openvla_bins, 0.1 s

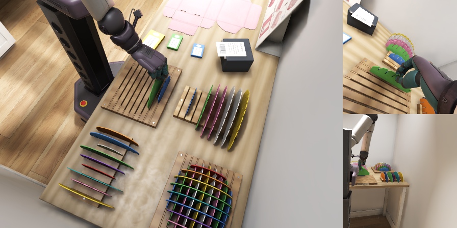R -47 -137 784, 7 52 85, 92 29 -25, 0, tips 15 42 124, 23 54 125, 6 54 125, -10 42 56, -22 41 51. Base. Camera 754, 3 -44 -90

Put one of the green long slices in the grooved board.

128 129 129 128 124 128 0 128 128 128 128 128 128 128 128 128 128 128 128 128 128 128 128 128 128
